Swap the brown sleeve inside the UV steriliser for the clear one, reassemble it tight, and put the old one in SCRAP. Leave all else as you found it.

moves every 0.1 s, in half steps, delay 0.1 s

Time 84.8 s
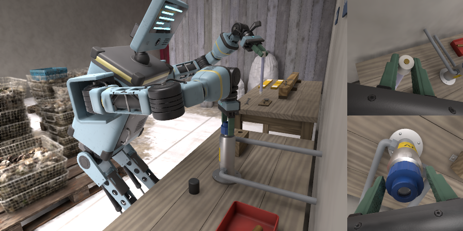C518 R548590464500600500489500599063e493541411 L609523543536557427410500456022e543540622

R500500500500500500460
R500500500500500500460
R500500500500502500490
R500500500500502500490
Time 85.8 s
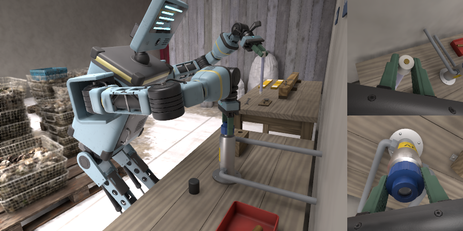C518 R548590464500600500496500600051e493541411 L609523543536557427410500456022e543540622

R500500500502608498500
R500500500502612498500
R500500500502612498500
R500500500502612498500
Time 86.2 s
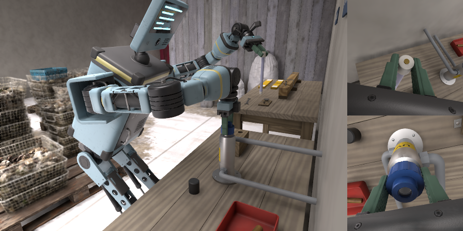C518 R548590464499600499568501574051e493539411 L609523543536557427410500456022e543540622

R500500500502614498500e495488497
R500500500501614496500
R500500500501612496500
R500500500501612496500
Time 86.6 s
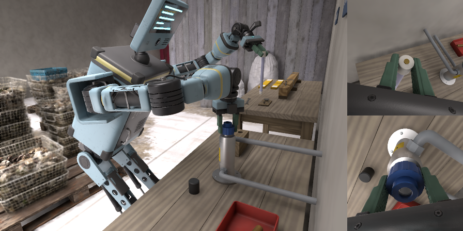C518 R548590464499600500600501499051e493538412 L610523543536557427410500456022e543540622

R500500500501612496500
R500500500501614496500
R500500500499614496500e495488497
R500500500499612496500
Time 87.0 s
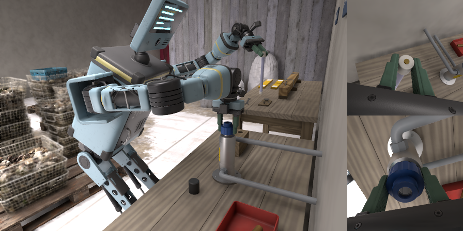C518 R548590464499600501558501419051e492537411 L610523543536557427410500456022e543540622

R500500500500612498500
R500500500500612498500
R500500500500614498500e499482504
R498500500500614498500
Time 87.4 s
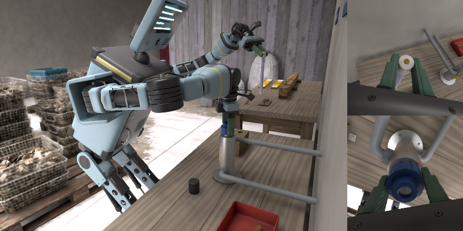C518 R548590464500600501490501401051e492534411 L609523543536557427410500456022e543540622

R498500500500612498500
R498500500500612498500
R500500500500612498500
R500500500502612498500
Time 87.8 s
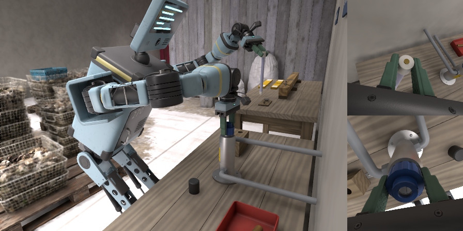C518 R548590464500600500414500449051e492532412 L610523543536557427410500456022e543540622

R500500500502614498500e498486502
R500500500502606498514
R500500500502566498500
hold
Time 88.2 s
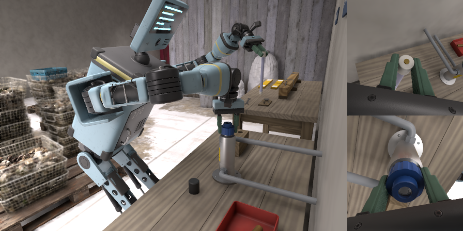C518 R548590464499600500401499514062e491530412 L609523543536557427410500456022e544541622

R500500500500504498500
hold
hold
R500500500500454500500
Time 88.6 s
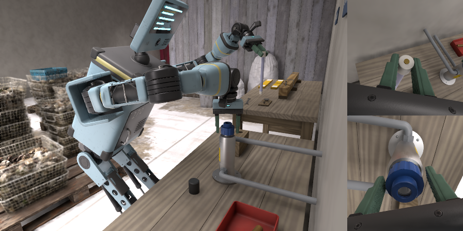C518 R548590464500600500402500519065e491530412 L609523543536557427410500456022e544541622

R500500500498408500500
R500500500498388500500
R500500500498388502500
R500500500498388502500e502508500
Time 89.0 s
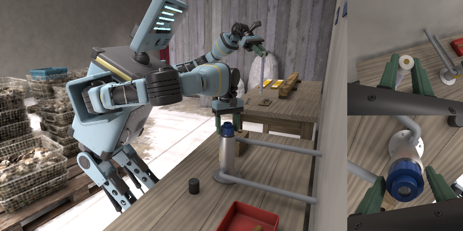C518 R548590464500600500415500447065e492533412 L609523543536557427410500456022e544541622

R500500500500386500500
R500500500500388500500
R500502500498388500500
R500498502498388500500
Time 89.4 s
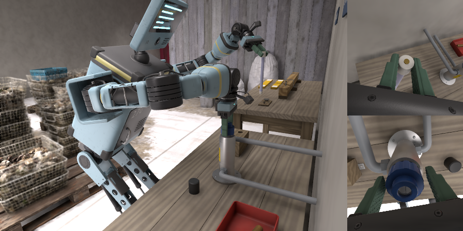C518 R548590464500600500472500404065e492535411 L609523543536557427410500456022e543540622

R500500500498388500500
R500500500498388500500e500506498
R500500500498386500500
R500500500498386502500
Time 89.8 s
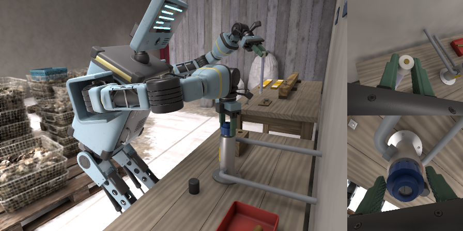C518 R548590464500600500552500415065e492537411 L609523543536557427410500456022e544541622

R500500500500388502500
R500502500500388500500e497504496
R500500498498388500500
R500500500498388500500
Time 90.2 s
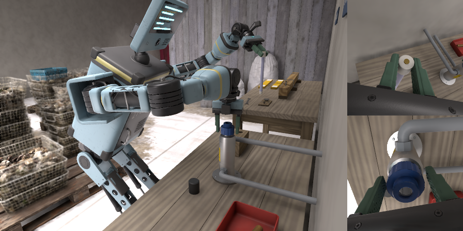C518 R548590464500600500600500492065e492538411 L609523543537557427410500456022e543540622

R500502502498388502500
R500500500498388500500
R500498500500388500500
R500500500500386502500
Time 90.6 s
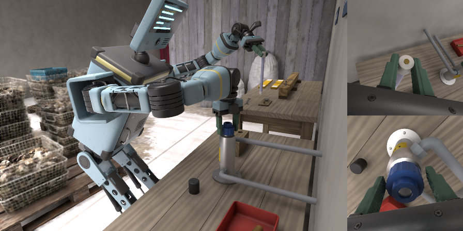C518 R548590464500600500580500560065e492540411 L609523543536557427410500456022e543540622

R500500500498394502500
R500500500498434500500
R500500500500476500500
hold
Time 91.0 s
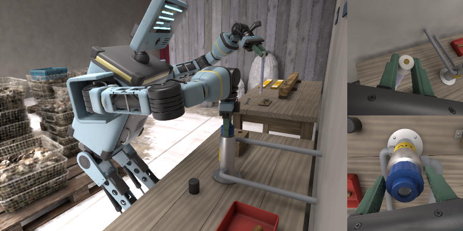C518 R548590464500600500531500595065e493541411 L609523543536557427410500456022e543540622

R500500500500500500460
R500500500500500500460
R500500500500500500460
R500500500500500500490
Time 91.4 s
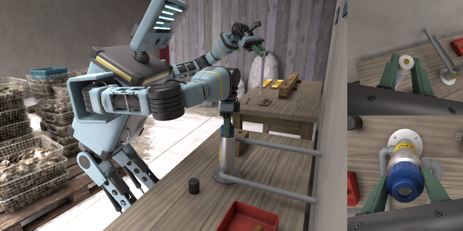C518 R548590464500600500530500595051e493541411 L609523543536557427410500456022e543540622

R500500500500500500490e498492498
R500500500500500500490
hold
hold
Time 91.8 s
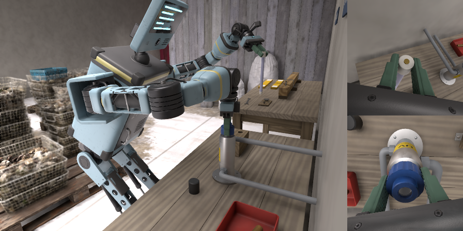C518 R548590464500600500530500595051e492540411 L609523543536557427410500456022e543540622

R500500500500508500500
R500500500500548500500
R500500500502588498500
R500500500502608498500
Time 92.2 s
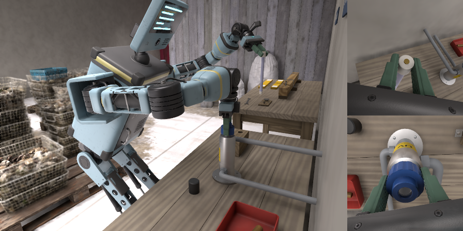C518 R548590464500600500552500586051e492540411 L609523543536557427410500456022e543540622

R500500500502612498500
R500500500502612498500e498492498
R500500500502612498500
R500500500502614498500
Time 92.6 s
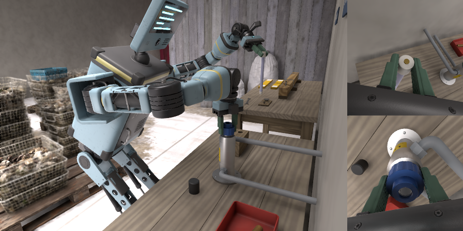C518 R548590464499600499598501520051e493539411 L610523543536557427410500456022e543540622

R500500500501614496500e498490498
R500500500501612496500
R500500500501612496500
R500500500501612496500
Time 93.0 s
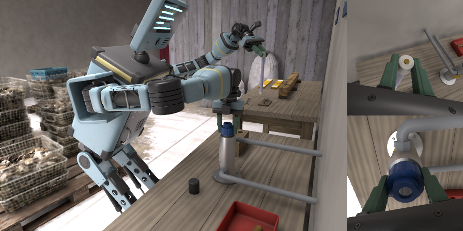C518 R548591464499600500574501433051e492537412 L610523543536557427410500456022e543540622

R500500500499612496500e495488497
R500500500499612496500
R500500500499612496500
R498500500500614498500
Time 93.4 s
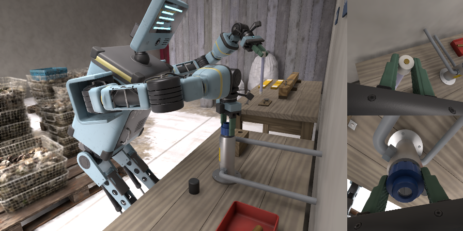C518 R548591464499600501511501401051e492536411 L609523543536557427410500456022e543540622

R498500500500614498500e496486501
R498500500500612498500
R498500500500612498500
R498500500500612500500
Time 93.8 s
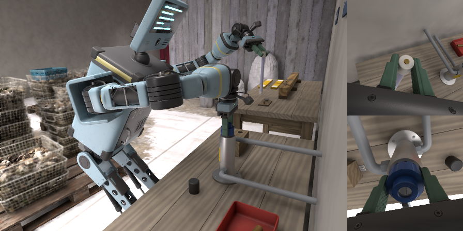C518 R548591464500600500426500433051e492533412 L610523543536557427410500456022e543540622

R498500500502612500500
R500500502502612498500e498486502
R500500502502606498514
R500500502502568498500
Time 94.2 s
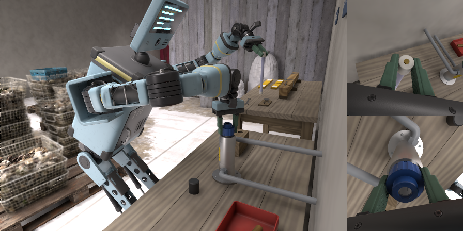C518 R548591464499600500400499508060e492531412 L609523543536557427410500456022e543540622

R500500500
hold
R500500498500500500500
R500500500
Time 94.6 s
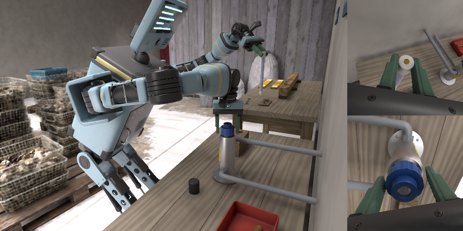C518 R548591464500600500402500519065e491531412 L609523543536557427410500456022e543540622

hold
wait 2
R500500500500454500500
R500500500500408500500
R500500500498388500500
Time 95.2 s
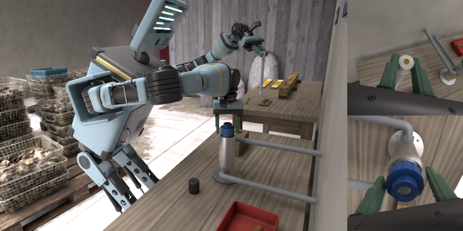C518 R548591464500600500400500496065e491532412 L609523543536557427410500456022e543540622

R500500500498388500500e500506498
R500500500498388500500
R500500500498388500500
R500500500498388500500
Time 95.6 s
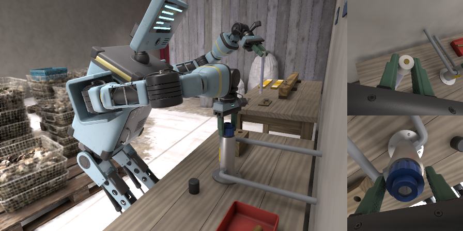C518 R548591464500600500436500424065e492534411 L609523543536557427410500456022e543540622

R500500500498388502500
R500500500500386502500
R500500500500386500500
R500500498498388500500e497502496
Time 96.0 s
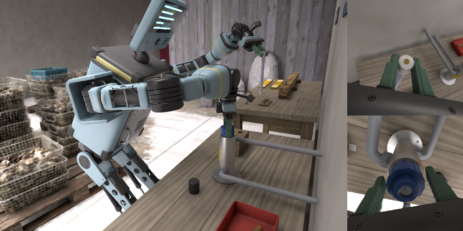C518 R548591464500600500514500401065e492537411 L609523543536557427410500456022e543540622

R500500500498388500500
R500500502498388500500
R500498500500388500500
R500500500500388502500
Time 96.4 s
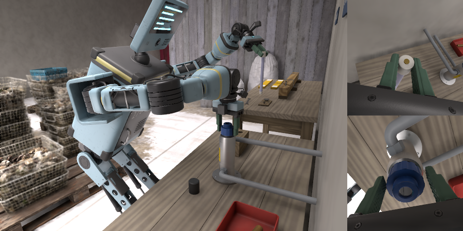C518 R548591464500600500583500444065e492538411 L609523543537557427410500456022e544541622

R500500500498388500500
R500502500498388500500e500502500
R500500500498388500500
R500500500498388500500
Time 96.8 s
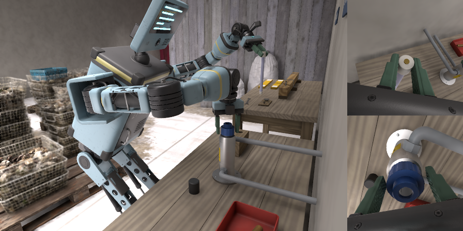C518 R548591464500600500594500533065e492539411 L609523543536557427410500456022e543540622

R498502500498388502500
R500500500498388502500
R500500500500394500500
R500500500500434500500
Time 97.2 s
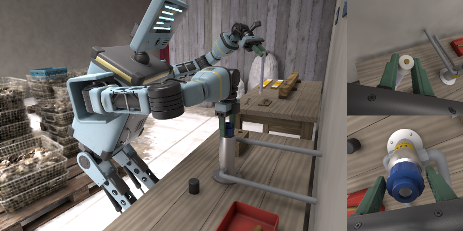C518 R548591464500600500541500591065e492541411 L609523543536557427410500456022e543540622

R500500500500476500500
hold
R500500500500500500460
R500500500500500500460
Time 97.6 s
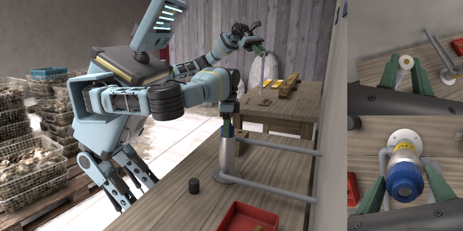C518 R548591464500600500531500595060e492541411 L609523543536557427410500456022e543540622

R500500500500500500460
R500500500500500500490
R500500500500500500490
R500500500500500500490
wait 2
R500500500500508500500
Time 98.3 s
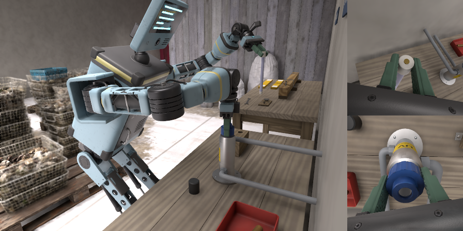C518 R548591464500600500531500595051e492541411 L609523543536557427410500456022e543540622

R500500500500546500500e500490502
R500500500500588500500
R500500500502608500500
R500500500502612500500
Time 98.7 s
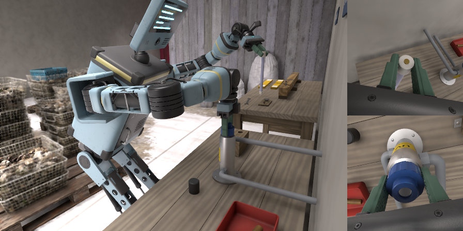C518 R548591464500600500568500574051e492540411 L609523543536557427410500456022e543540622

R500500500502612498500
R500500500502614498500e498490498
R500500500502614498500
R500500500502612498500
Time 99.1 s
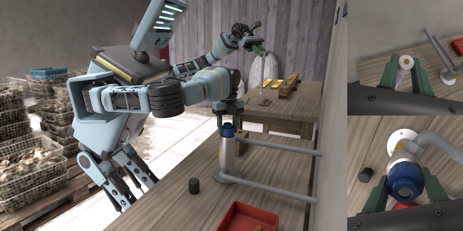C518 R548591464499600499600501499051e493538412 L610523543536557427410500456022e543540622

R500500500501612496500
R500500500501612496500
R500500500501614496500e495486497
R500500500501614496500
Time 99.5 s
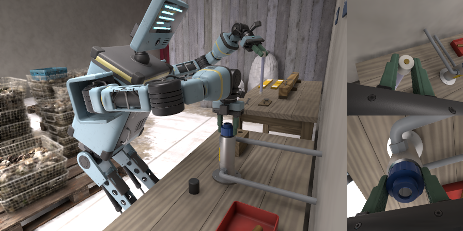C518 R548591464499600500567501425052e492537411 L610523543536557427410500456022e543540622

R498500500500612498500
R498500500500612498500
R498500500500612498500
R498500500500612498500
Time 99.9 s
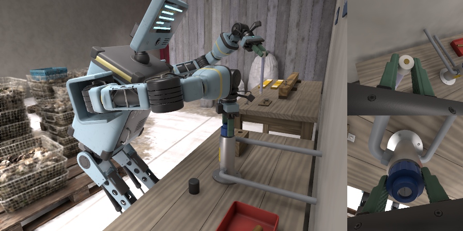C518 R548591464499600500479500402051e492536411 L610523543536557427410500456022e543540622

R498500500500612498500e498486500
R498500500500612498500
R498500500502614498500
R498500502502614498500
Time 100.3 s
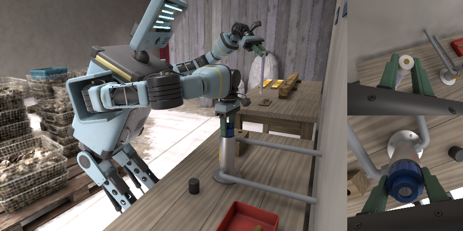C518 R548591464499600500420499441051e492533412 L610523543537557427410500456022e543540622

R500500502502614498500e496484501
R500500502502606498500
R500500502502568498500
R500498500502528498500
